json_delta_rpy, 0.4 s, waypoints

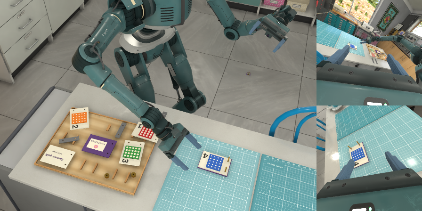R 603 -339 88, 70 33 -64, 34 -94 -11, 91. L 464 168 288, 23 -97 -7, -92 -24 32, 110. Base. Camera 1073 -884 1136, -52 43 -74, 63 78 0

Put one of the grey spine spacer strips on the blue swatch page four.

{"right": {"position": {"x": -101.8, "y": -113.6, "z": -32.0}, "rotation": {"roll": 2.4, "pitch": 5.7, "yaw": -13.3}}, "left": {"position": {"x": -0.2, "y": -0.1, "z": -0.3}}, "base": {"forward": 0.0, "left": 0.2, "turn_left": 0.0}}
